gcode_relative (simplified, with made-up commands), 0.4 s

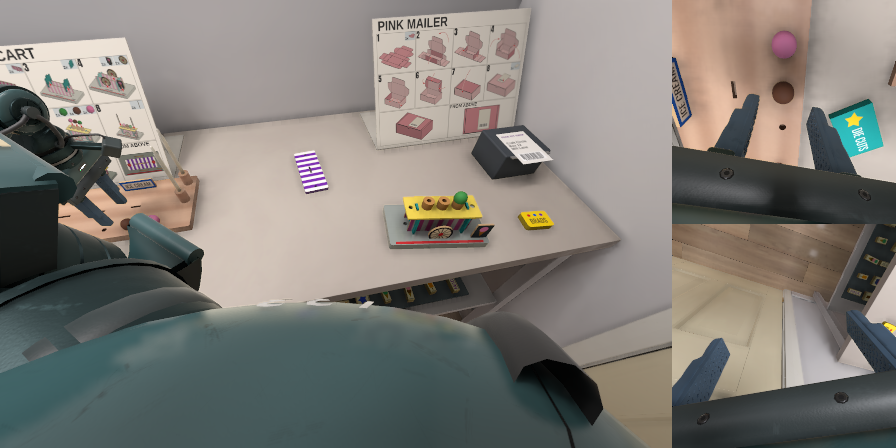R 331 -335 1143, 0 0 -100, 30 95 0, 110. L 166 594 874, 1 -1 -100, -86 -50 0, 46. Base. Head 31 53. Camera 93 38 1279, 52 31 -80, 51 -86 0

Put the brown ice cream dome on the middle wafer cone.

T2 G91 G1 X-1.0 Y1.3 Z-8.6
